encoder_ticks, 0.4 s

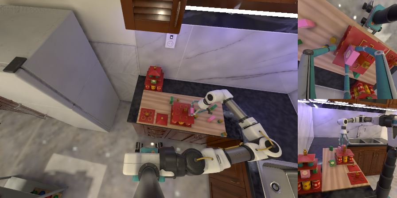R joints 81 84 -88 104 -86 80 116, 417 -400 182, 1 13 -99, 13 98 13, 72, tips 0 -50 199, 34 17 201, -34 17 201. Torso joints 481. Base. Camera 39 -11 1137, 46 2 -89, 2 -100 -1
2969,3006,1043,3229,1068,2957,3370,72,0,-50,199,34,17,201,-34,17,201,481,0,0,2048

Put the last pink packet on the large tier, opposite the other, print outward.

2993,3017,1071,3232,1084,3006,3369,78,0,-46,199,40,22,200,-39,22,200,481,0,0,2048
